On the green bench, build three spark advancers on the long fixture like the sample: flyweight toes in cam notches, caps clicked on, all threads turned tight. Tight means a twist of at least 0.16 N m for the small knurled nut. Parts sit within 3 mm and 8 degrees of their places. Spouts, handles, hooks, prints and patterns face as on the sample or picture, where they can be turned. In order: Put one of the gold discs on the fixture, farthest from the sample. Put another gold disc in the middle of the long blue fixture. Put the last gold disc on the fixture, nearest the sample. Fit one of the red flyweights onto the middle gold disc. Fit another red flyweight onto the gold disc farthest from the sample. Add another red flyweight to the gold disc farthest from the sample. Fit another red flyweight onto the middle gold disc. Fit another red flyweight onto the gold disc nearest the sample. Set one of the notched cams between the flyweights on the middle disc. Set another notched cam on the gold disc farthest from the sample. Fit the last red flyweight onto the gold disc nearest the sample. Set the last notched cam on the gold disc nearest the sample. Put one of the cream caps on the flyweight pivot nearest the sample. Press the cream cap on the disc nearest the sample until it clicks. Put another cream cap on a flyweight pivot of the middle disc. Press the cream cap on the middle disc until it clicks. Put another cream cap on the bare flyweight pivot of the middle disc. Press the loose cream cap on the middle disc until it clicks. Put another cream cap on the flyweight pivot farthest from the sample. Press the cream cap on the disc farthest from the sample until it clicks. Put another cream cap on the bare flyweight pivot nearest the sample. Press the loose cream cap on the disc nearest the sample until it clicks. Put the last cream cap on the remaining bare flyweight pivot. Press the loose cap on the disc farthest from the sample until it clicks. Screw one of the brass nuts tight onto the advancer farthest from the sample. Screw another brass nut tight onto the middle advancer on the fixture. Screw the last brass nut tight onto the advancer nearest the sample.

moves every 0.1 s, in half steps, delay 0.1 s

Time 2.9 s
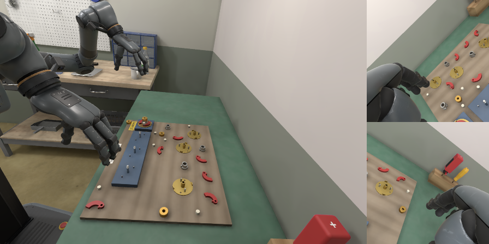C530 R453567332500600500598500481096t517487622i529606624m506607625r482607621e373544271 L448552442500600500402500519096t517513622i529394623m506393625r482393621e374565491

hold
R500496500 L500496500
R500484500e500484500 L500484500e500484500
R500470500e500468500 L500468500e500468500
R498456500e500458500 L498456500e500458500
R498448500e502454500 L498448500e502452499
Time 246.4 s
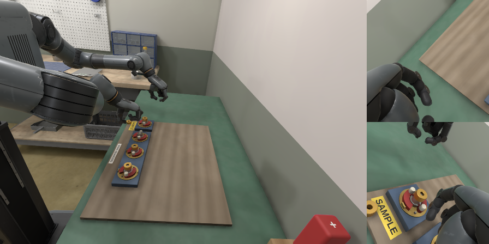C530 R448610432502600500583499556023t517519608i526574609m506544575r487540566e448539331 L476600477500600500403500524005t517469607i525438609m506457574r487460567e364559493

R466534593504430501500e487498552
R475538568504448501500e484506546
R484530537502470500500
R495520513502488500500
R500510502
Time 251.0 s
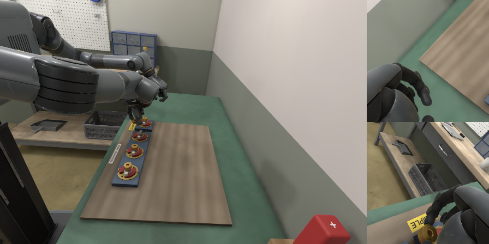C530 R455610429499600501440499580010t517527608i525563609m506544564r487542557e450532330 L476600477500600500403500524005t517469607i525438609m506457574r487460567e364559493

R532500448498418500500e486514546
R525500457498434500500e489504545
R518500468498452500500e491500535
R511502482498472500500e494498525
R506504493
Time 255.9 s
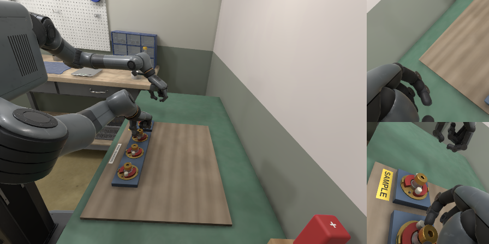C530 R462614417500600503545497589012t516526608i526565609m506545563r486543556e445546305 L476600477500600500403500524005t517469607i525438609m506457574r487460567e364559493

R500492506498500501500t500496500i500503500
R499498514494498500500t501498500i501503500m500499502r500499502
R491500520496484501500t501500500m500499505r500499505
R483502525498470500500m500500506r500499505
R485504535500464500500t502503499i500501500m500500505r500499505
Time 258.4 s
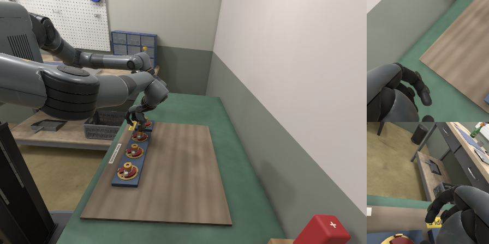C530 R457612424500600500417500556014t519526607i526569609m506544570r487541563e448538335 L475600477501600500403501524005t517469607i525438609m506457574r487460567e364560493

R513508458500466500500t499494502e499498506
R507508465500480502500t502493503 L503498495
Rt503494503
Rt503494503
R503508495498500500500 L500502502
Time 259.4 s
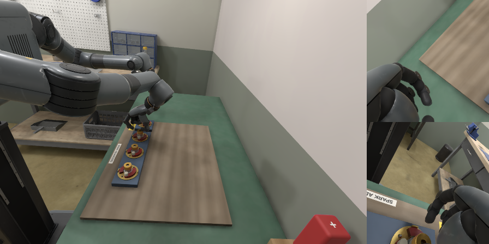C530 R459612418500600501406500535017t516523607i526569609m506544570r487541563e448537338 L476600477500600500403501524005t517469607i525438609m506457574r487460567e364559493

R472508479500482502500
R467508492500482502500t503499501
R469508507500482502500t502501500
R478506521500482502500t501502499
R495506528500480502500
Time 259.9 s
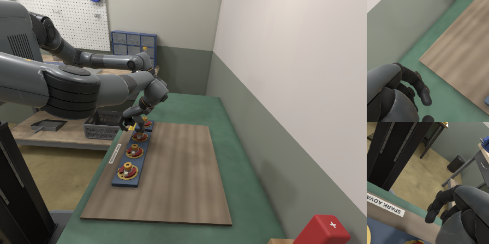C530 R453612415500600501402500519020t520520607i526569609m506544570r487541563e448538337 L476600476500600500403500524005t517469607i525438609m506457574r487460567e364559493

R512506528500480500500t498501499
R522506518500482500500
R532506504500482500500t496498501
R534504488500480500500t497497501
R529504474500480500500t498496501
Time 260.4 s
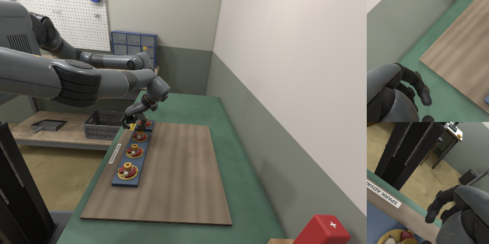C530 R456613421500600501400500501015t518525605i526569609m506544570r487541563e443538350 L476600477500600500403501524005t517469607i525438609m506457574r487460567e364559493

R517504465498482500500
R506504460498482500500t500497501e514492479
R491504463500482500500t501497501
R479504470500482502500t502498501 L500500498
R470504486500480502500
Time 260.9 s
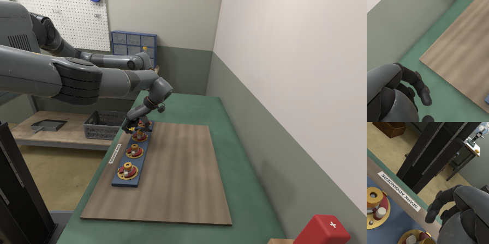C530 R458613413500600501401500483019t515521605i526569609m506544570r487541563e445537347 L476600477500600500403500524005t517469607i525438609m506457574r487460567e364559493

R470504503500480502500 L500500500
R477506519500482502500
R487504528498482500500
R499498527
R515492524500496502500
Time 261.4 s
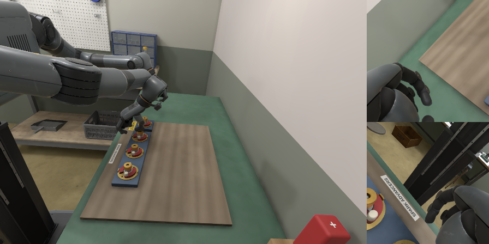C530 R453613415500600500406500466020t518521606i526569609m506544570r487541563e443537350 L476600476500600500403500524005t517469607i525438609m506457574r487460567e364559493

R538492512499498504500t499501501m500500501
R549498500499500504500t500503501m500499503r500499502
R532500496r500499503
R509500498t500502501m500500503
Rt500501501
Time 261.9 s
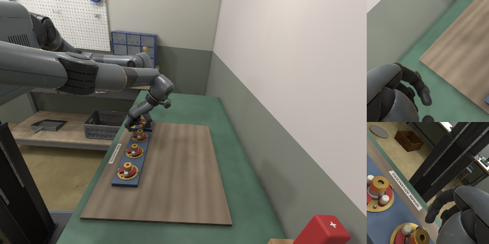C530 R461612417497600500407497465017t517522607i526569609m506543573r487540565e436537362 L476600477500600500403500524005t517469607i525438609m506457574r487460567e364559493

Rr500500501
hold
hold
R502502500500522500500
R504504501498542500500
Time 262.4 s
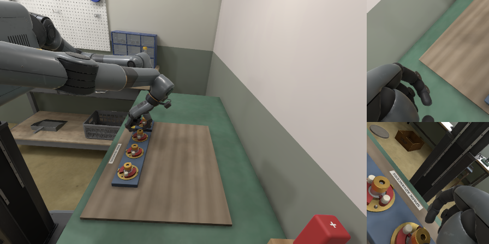C530 R461612417498600500407498465017t517523608i526569609m506544574r487540567e436537362 L476600477500600500403500524005t517469607i525438609m506457574r487460567e364559493

R507506498498548501500e524500463
R506508500500542502500
R504510499502528500500
R500512500502512500500
R498510500500504500500
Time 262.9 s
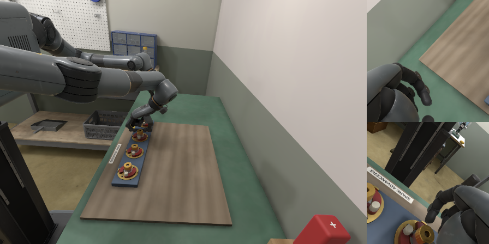C530 R462614417497600500400497500017t517523608i526569609m506544574r487540567e442538353 L476600477500600500403500524005t517469607i525438609m506457574r487460567e364560493

R500506500
R500504500
hold
hold
hold
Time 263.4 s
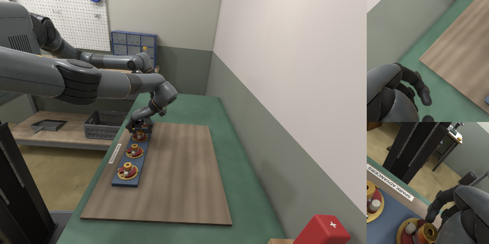C530 R462616417497600500400497502017t517523608i526569609m506544574r487540567e441539353 L476600477500600500403500524005t517469607i525438609m506457574r487460567e364560493

Rt500505500i499495500
hold
Ri499495500
R500498500500504500500t500498500
R500500500500524500500t501500499i500498499r500500499
R502500500500550500500t501503498i500495497m500500497r500500497
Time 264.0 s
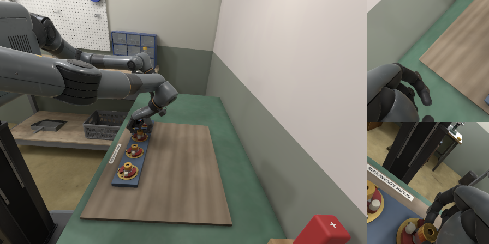C530 R462615418497600500400497503012t517526608i526565610m506544574r487540567e442539353 L476600477500600500403500524005t517469607i525438609m506457574r487460567e364560493

R504500499500580500500t501503498i500497498e537496396
R505500497500602498500i500497499m500500497r500500497
R503498495502608500500t500503499i500496499m500500497r500500497
R503498495502604500500t500504499i499495498m500500497r500500497e518470395
R501498496502584500500i500494498m500500497r500500497
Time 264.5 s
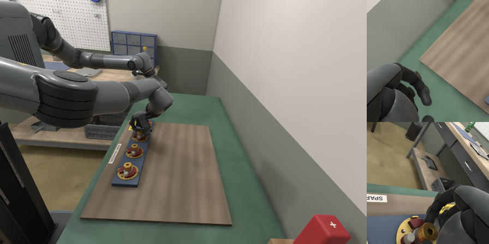C530 R463616417498600501430498572011t517527607i526565609m506544571r487540563e449538326 L476600477500600500403500524005t517469607i525438609m506457574r487460567e364559493

R500498498502560500500t501505499i499493497m500500497r500500497e511444466
R502500499500546500500t502505498m500500497
R502500499500542498500m500500497r500501498
R503500497500542498500t502507498i499492497m500500497e504456499
R501500496500542500500t502506498m500501498r500501499e499496479
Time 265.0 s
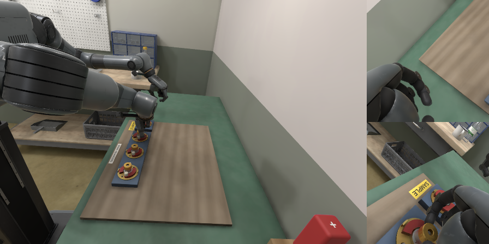C530 R463616417499600502482498598010t516528607i525563609m506544566r487540559e452524317 L476600477500600500403500524005t517469607i525438609m506457574r487460567e364559493

R499500498500544500500r500501499
R499500496502550500500
R499500496502552500500
R501500496500554498500
R501502496499572498500
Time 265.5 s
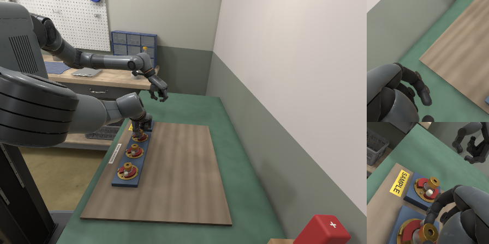C530 R463616416499600502525498597010t516528607i525564609m506545564r487542557e449536308 L476600477500600500403500524005t517469607i525438609m506457574r487460567e364560493

R499502496498598500500e461598509
R499500496500614500500
R499500496499618498500e463578567
R499500496499600498500
R499500498499576498500
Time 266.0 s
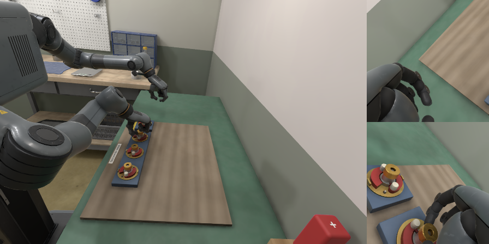C530 R463616416501600502591498541010t516528607i525563609m506545564r487542557e440559314 L476600477500600500403500524005t517469607i525438609m506457574r487460567e364559493

R499500498498546500500
hold
hold
R499500498498502500500
hold
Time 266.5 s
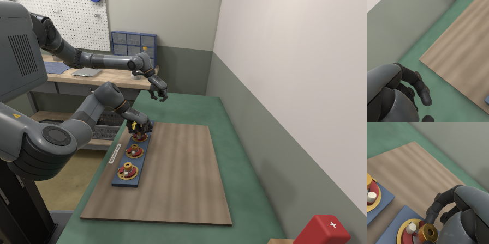C530 R462616416502600501600498506010t516528607i525563609m506545564r487542557e435565322 L476600477500600500403500524005t517469607i525438609m506457574r487460567e364559493

Rt502505498i499493496r500501499
R500500498t501502499i500497498
Rt500499500i500500501r500499500
Ri500501500r500499501
R500500498498498500500t500498500i500501500
R500500498498484500500t500497500i500502499
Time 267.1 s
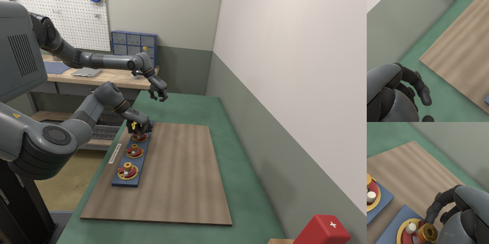C530 R462616416503600500600497505012t516527608i526565610m506545564r487542557e435565323 L476600477500600500403500524005t517469607i525438609m506457574r487460567e364559493

R500498500500462502500t500495501i500504500e518476468
R502498500501434502500t501494500i501507500m500499505r500499504
R504498501502412500500t501498500i500505500m500500506r500499505e530448431
R502498500502398500500m500500506r500499506
R501498502500394502500m500500506r500499505
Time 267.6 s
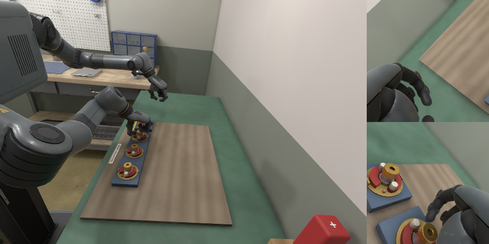C530 R463616416502600501582498558021t517521608i526572609m506544569r487541561e440557312 L476600477500600500403500524005t517469607i525438609m506457574r487460567e364559493

R500500502500400502500i500499500r500500504e536412478
R500498502501410502500m500499503
R501496504503420503500m500500502
R501496504504436501500m500500501r500500501e530386553
R504498501502452500500e519410556
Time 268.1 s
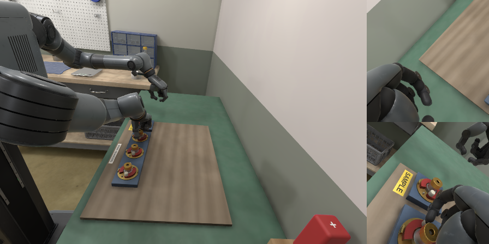C530 R463616416500600502510498599019t517522608i526571609m506544574r487541566e450533309 L476600477500600500403500524005t517469607i525438609m506457574r487460567e364560493

R506498500500458500500e507458539
R500498502500458500500e499518512
R496498501498452500500e492568498
R496502499498434501500e482600506
R500500500500420502500
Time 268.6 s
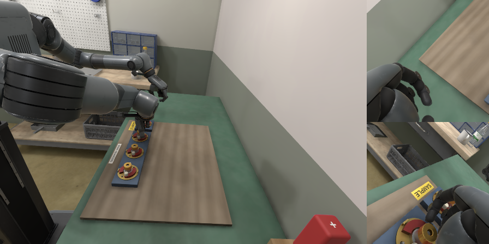C530 R463615417500600501466499594019t517522608i526571609m506544575r487540567e451529316 L476600477500600500403500524005t517469607i525438609m506457574r487460567e364559493

R498500501500410502500
R497498505500400500500
R495502503500412500500
R496502501500434500500
R500500498498462500500
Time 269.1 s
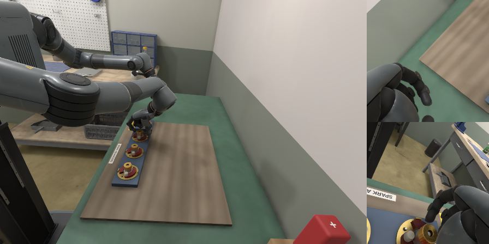C530 R462616417496600501408496540019t517522608i526571609m506544575r487540567e447541335 L476600477500600500403500524005t517469607i525438609m506457574r487460567e364559493

R500500498
hold
R500500498500500498500
hold
R500500500
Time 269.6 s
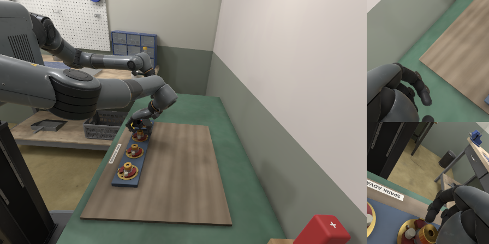C530 R462615417497600501404497529019t517522608i526571609m506544575r487540567e445541342 L476600477500600500403500524005t517469607i525438609m506457574r487460567e364559493

Rt500501500i500498500
R500500502t500505500i499495500
R501500504i499494500
Ri499494500
Rt500501500i499494500
Rt500499499i500498498
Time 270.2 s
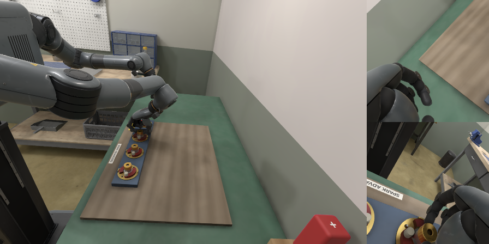C530 R462615418497600501404497529012t517526608i525564610m506544575r487540567e445541343 L476600477500600500403500524005t517469607i525438609m506457574r487460567e364559493

Rt501506497i499492495m500500498r500500498
R500500500500512500500t502513494i499487492m500500497r500500497
R502500500500528500500t501510496i499490495m500500497
R502498499500544500500t501505499i500494498m500500497r500500497e516496444
R502498499500558500500t502505498i500493497m500500497r500500497
R502498499500556500500t502506498i499492496m500500497r500500497
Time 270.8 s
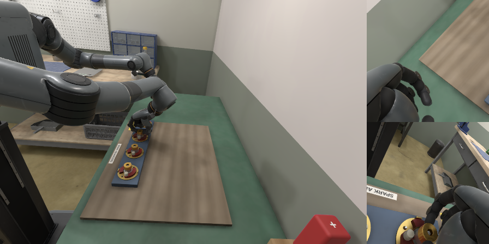C530 R462616418497600501412497547010t516527607i525563609m506544571r487540563e447541335 L476600477500600500403500524005t517469607i525438609m506457574r487460567e364560493

R500500498500544500500t502508497i499490495m500500497r500500497
R500500498500524500500t502509496i499489494m500500497
Rt503511496i499487494m500500497r500501497
Rt503513495i499486493m500500497
Ri499485493r500501498
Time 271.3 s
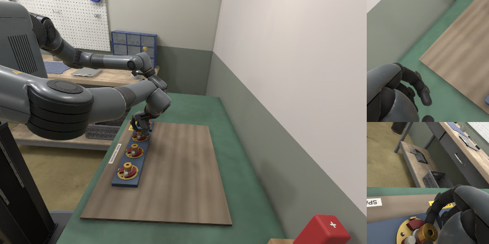C530 R462616417498600501432498573009t516528607i525563609m506544566r487541559e448541324 L476600477500600500403500524005t517469607i525438609m506457574r487460567e364560493

Rm500501498r500501499
Rr500501499
Rt504514494i499485492r500501499
R503500497i499484492
Rt504515494
Rt504516493i499483491
Ri499482490
hold
R502502499500506500500
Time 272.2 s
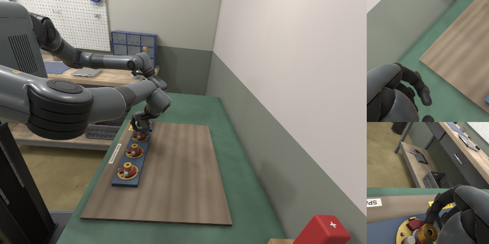C530 R462616417498600502432497573010t516528608i525563609m506545563r486543556e448541324 L476600477500600500403500524005t517469607i525438609m506457574r487460567e364560493

R502502499500518500500
R502502499500532498500e505486470
R505502497499548498500
R505502495498558500500
R505502495500562500500
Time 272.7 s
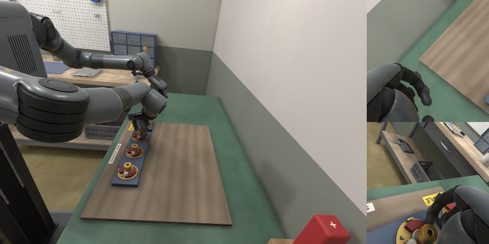C530 R463616417499600502451498587010t516528608i525563609m506545563r486543556e449539318 L476600477500600500403500524005t517469607i525438609m506457574r487460567e364559493

R506502493500562498500
R504502493500562500500
R502502492500560500500
R501502494500560500500
R500502494500562500500
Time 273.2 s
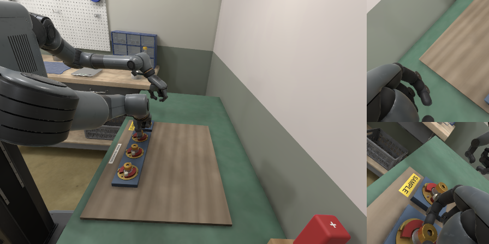C530 R463616417500600502506498600010t516528608i525563609m506545563r486543556e449536309 L476600477500600500403501524005t517469607i525438609m506457574r487460567e364559493

R501502494500564500500
R501502494500564498500
R500502494500564498500
R500502494500564500500
R500502494500564500500
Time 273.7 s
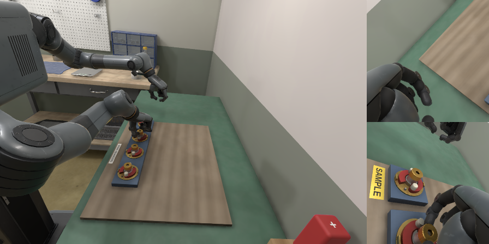C530 R463616416501600502560498580009t515528607i525563609m506545563r486543556e440555306 L476600477500600500403500524005t517469607i525438609m506457574r487460567e364559493

R500500494500564500500e479538534
R500500494498564500500
R500502494498564500500t507516493
R500502494500564500500
R500500498500492500500e503496495
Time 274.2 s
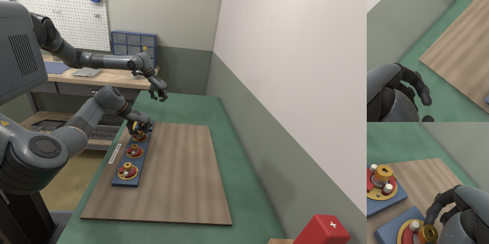C530 R463616416502600501594497533009t513528607i525563610m506545563r486543556e434567316 L476600477500600500403500524005t517469607i525438609m506457574r487460567e364559493

hold
hold
hold
hold
R499500498500508500500
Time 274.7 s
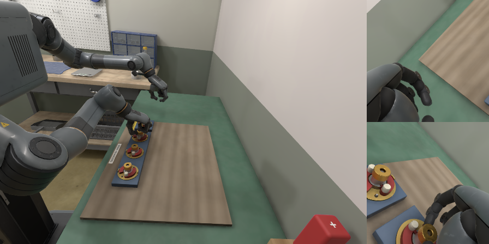C530 R463616416503600501593497536009t515528608i525563610m506545563r486543556e435566315 L476600477500600500403500524005t517469607i525438609m506457574r487460567e364559493

R499500498500514502500
R499500498500516502500
R497500497500516500500
R497500497500512500500
Rt508517492
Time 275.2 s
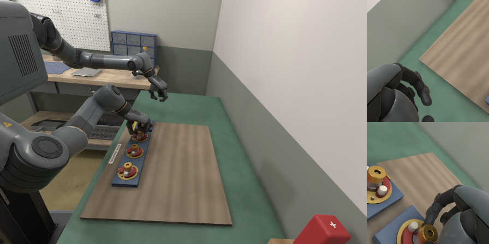C530 R463616416503600501596497527009t514528608i525563610m506545563r486543556e433568317 L476600477500600500403500524005t517469607i525438609m506457574r487460567e364559493

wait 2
R499500498t507513495i499486492
R498500500t502504499i499495498
Rt500499500i500501500
R498498500t500498500
R500490500500500500500t500498500i500502500
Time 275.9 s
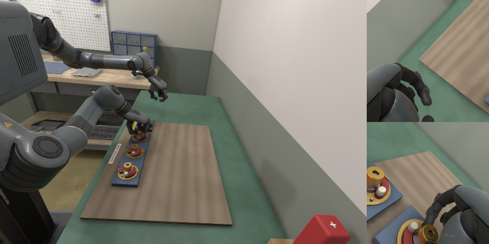C530 R462615416502600501597497525010t513528608i525563610m506545563r486543556e433568318 L476600477500600500403500524005t517469607i525438609m506457574r487460567e364559493

R501480496t500497500i500502500
R502468482t501495501i501506499m500500502r500499502
R504456460t503497500m500499505r500499505e509484463
R508438426i500503499m500500506r500497506e509478430
R514430396500500502500t502500499m500500506r500498506e500474403
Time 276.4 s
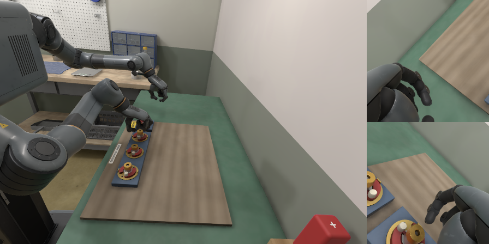C530 R463609412503600501597497525018t514522608i526569609m506545566r487542558e434566314 L476600477500600500403500524005t517469607i525438609m506457574r487460567e364559493

R517442376t502501500m500500506r500499505e486472385
R517462368r500500504e471466377
R517484366498500501500m500499503e455462375
R517496368497500503500e441456380
R517500368e430446385
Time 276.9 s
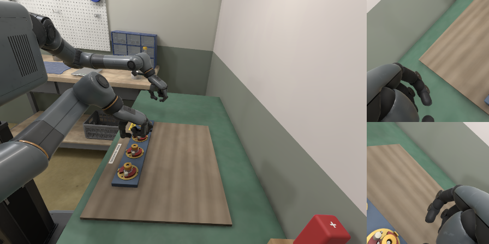C530 R467596379502600501597498525017t517523608i526570609m506544574r487540566e428558282 L476600477500600500403500524005t517469607i525438609m506457574r487460567e364559493

R518500371e423434396
R517500374e423422411
R514500386
R511500416
R507500448
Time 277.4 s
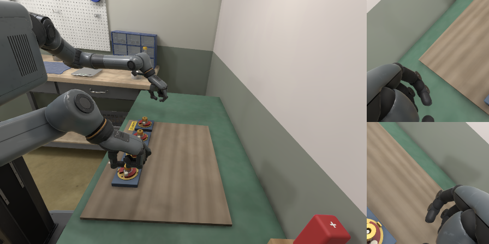C530 R471596345500600501597500525017t517523608i526570609m506544575r487540566e407539256 L476600476500600500403500524005t517469607i525438609m506457574r487460567e364559493

R504500476
hold
R500500498500500502500
hold
hold
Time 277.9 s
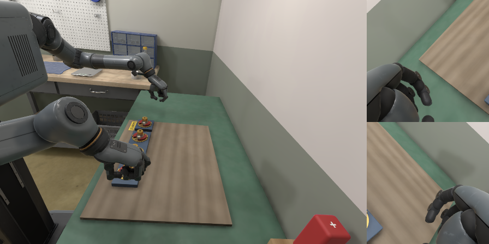C530 R471596337500600500597500525017t517523608i526570609m506544575r487540566e402533253 L476600477500600500403500524005t517469607i525438609m506457574r487460567e364559493

hold
hold
R500500502
R500498502
R500498502
hold
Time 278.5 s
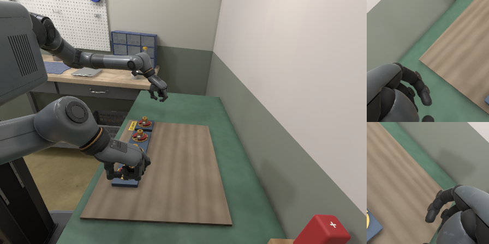C530 R471596338499600500597500525017t517523608i526570609m506544575r487540566e403533253 L476600477500600500403500524005t517469607i525438609m506457574r487460567e364559493

hold
hold
hold
hold
hold
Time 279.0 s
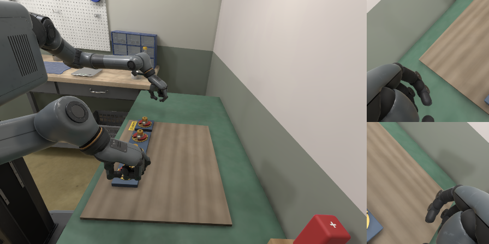C530 R471596338499600500597500525017t517523608i526570609m506544575r487540566e403533253 L476600477500600500403500524005t517469607i525438609m506457574r487460567e364559493

hold
hold
hold
hold
hold
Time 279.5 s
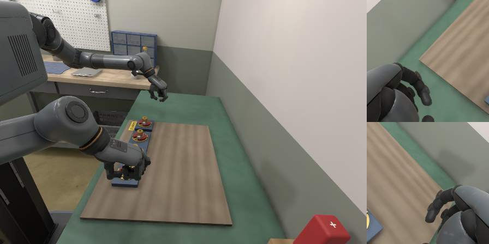C530 R471596338499600500597500525017t517523608i526570609m506544575r487540566e403533253 L476600477500600500403500524005t517469607i525438609m506457574r487460567e364559493

done
